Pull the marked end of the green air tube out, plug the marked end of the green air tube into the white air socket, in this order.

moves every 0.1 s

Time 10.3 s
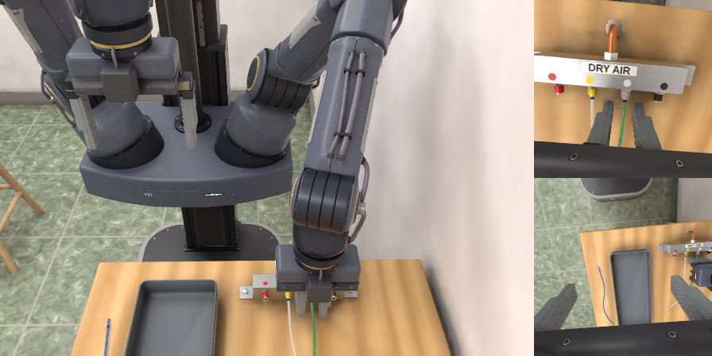C541 R462590369500600500600500503110e409548425 L517658354500600500600500503022e535559419

L499492501
L499484501
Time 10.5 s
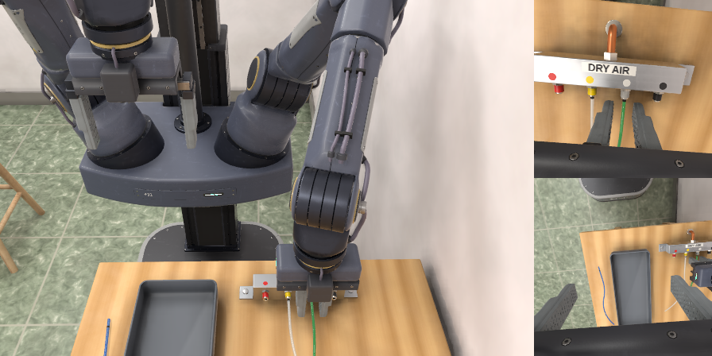C541 R462590369500600500600500503110e409548425 L518657354500600500600500503022e535559420

L499474500
L500465499
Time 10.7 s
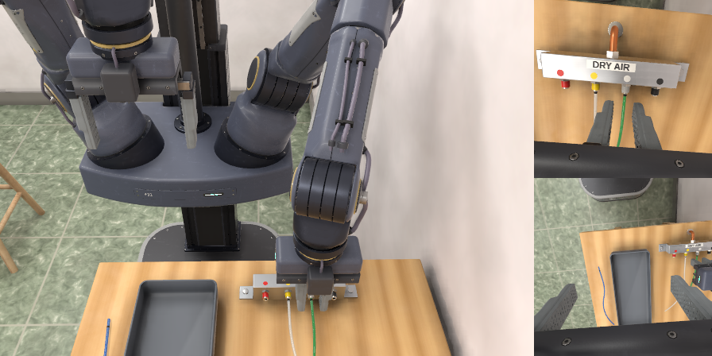C541 R462590369500600500600500503110e409548425 L517652354500600500600500503022e535557422

L500458497
L500456495
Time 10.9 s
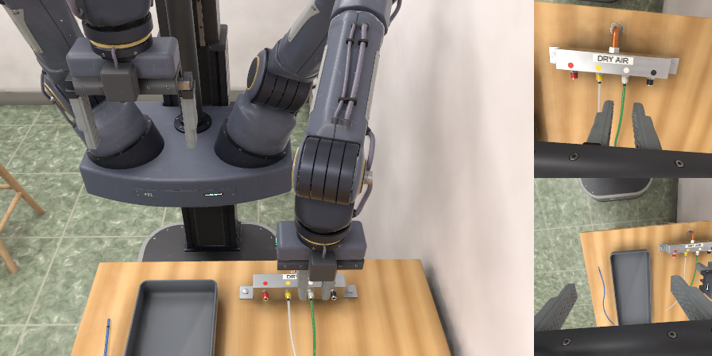C541 R462590369500600500600500503110e409548425 L518646353500600500600500503022e534555424

L499462495
L499471496
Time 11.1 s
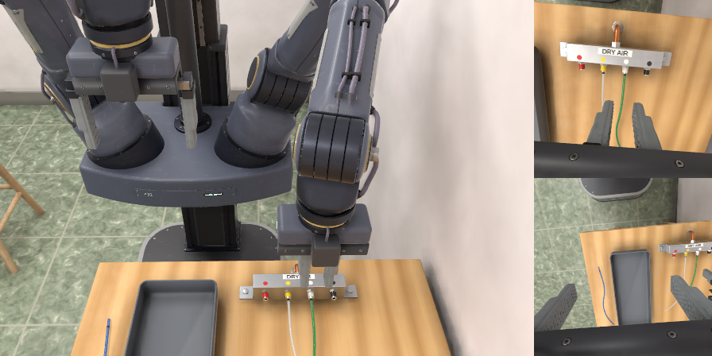C541 R462590369500600500600500503110e409548425 L518635352500600500600500503022e534554426

L499486499
hold
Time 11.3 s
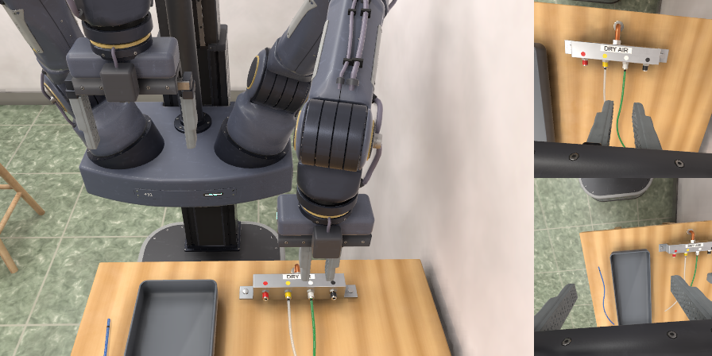C541 R462590369500600500600500503110e409548425 L518631351500600500600500503022e533554426

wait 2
L500499501
hold
L501499502
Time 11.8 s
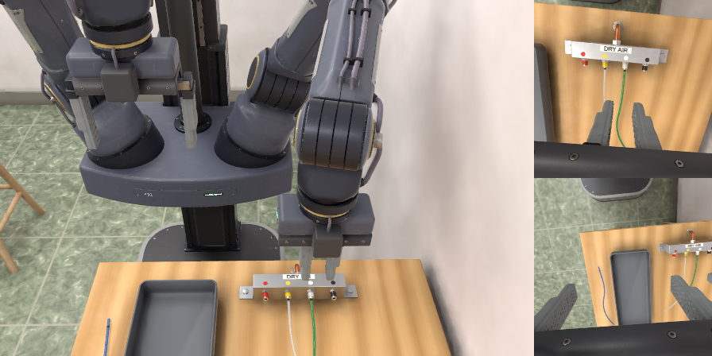C541 R462590369500600500600500503110e409548425 L518631351500600500600500503022e533554426

hold
hold
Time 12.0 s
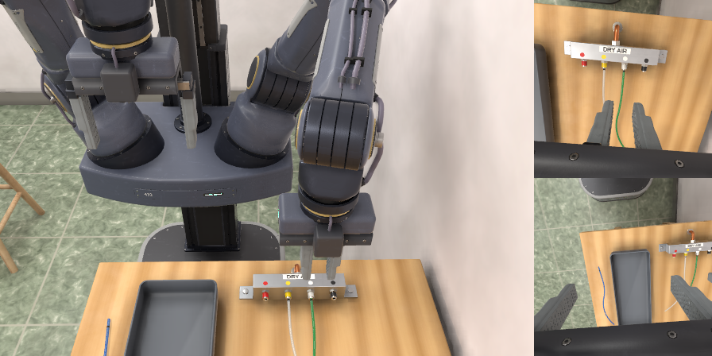C541 R462590369500600500600500503110e409548425 L518631351500600500600500503022e533554426

hold
hold
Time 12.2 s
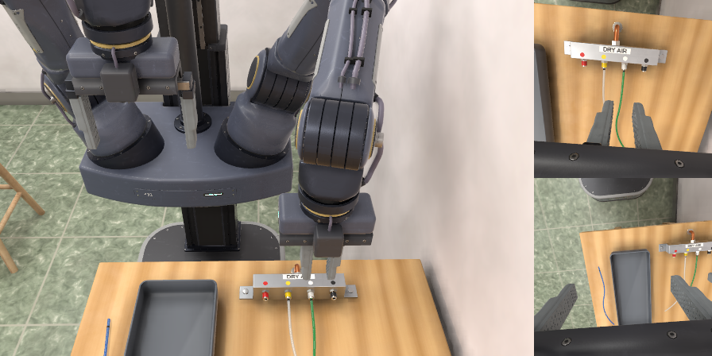C541 R462590369500600500600500503110e409548425 L518631351500600500600500503022e533554426

hold
hold
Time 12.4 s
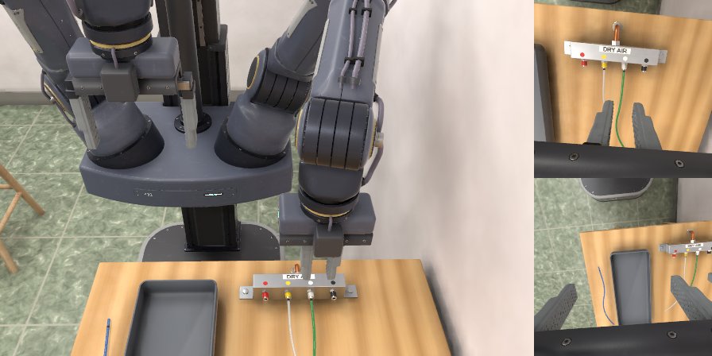C541 R462590369500600500600500503110e409548425 L518631351500600500600500503022e533554426

hold
hold
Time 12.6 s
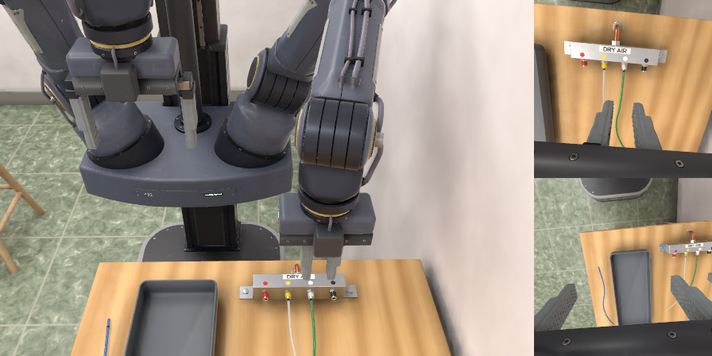C541 R462590369500600500600500503110e409548425 L518631351500600500600500503022e533554426

done
